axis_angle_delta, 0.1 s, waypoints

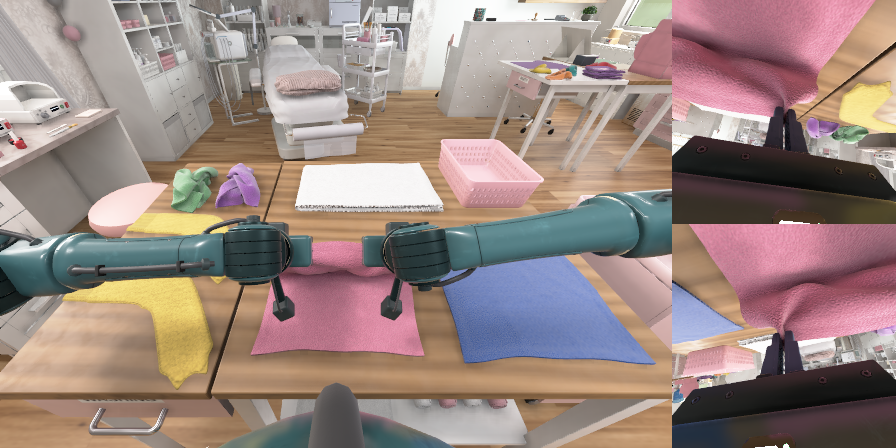R 482 -98 905, 72 -1 -70, 0 100 -1, 5. L 477 93 906, 71 -1 -71, 0 100 -2, 5. Base. Head 0 40. Camera 114 0 1279, 77 0 -64, 0 -100 0

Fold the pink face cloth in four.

right position: -5.5 0.0 -2.0; rotation: 0.00 -1.00 -0.07 4.3; gripper: 0.0
left position: -5.4 0.0 -2.0; rotation: 0.00 -1.00 -0.01 4.2; gripper: 0.0
base: 0.0 0.0 0.0
head: -0.4 -0.1
